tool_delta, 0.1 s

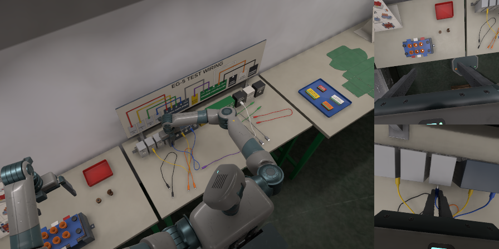R -157 1457 869, 0 100 0, 85 0 52, 10. L -543 971 329, 0 100 0, 85 0 53, 128. Base. Camera 1513, -3 82 57, 100 4 0

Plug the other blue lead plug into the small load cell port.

R504501500500500500490 L500500500 B500500500
